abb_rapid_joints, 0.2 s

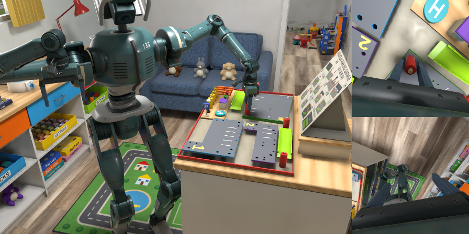R joints 139 86 -101 138 -58 112 -110, 239 -313 347, 0 -1 -100, -19 -98 1, 110. L joints 65 114 -99 108 -89 57 -124, 197 568 74, 0 -1 -100, -89 45 0, 36. Torso joints 389. Base. Camera 1330 -485 800, -78 43 -46, 50 87 -3
T_ROB_R: MoveAbsJ [139.4,85.6,-101.2,138.0,-57.7,112.1,-110.5], vmax, fine, tool0;
T_ROB_R: g_MoveTo 110.0;
T_ROB_L: MoveAbsJ [64.8,114.1,-98.7,108.2,-89.4,56.8,-123.6], vmax, fine, tool0;
T_ROB_L: g_MoveTo 36.1;
Set_torso [389.0];
Set_base [0.0,0.0,0.0];

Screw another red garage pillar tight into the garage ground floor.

T_ROB_R: MoveAbsJ [139.3,85.7,-101.3,138.1,-57.9,112.0,-110.5], vmax, fine, tool0;
T_ROB_L: MoveAbsJ [65.1,114.1,-99.3,108.0,-89.2,56.2,-96.6], vmax, fine, tool0;
Set_torso [390.3];
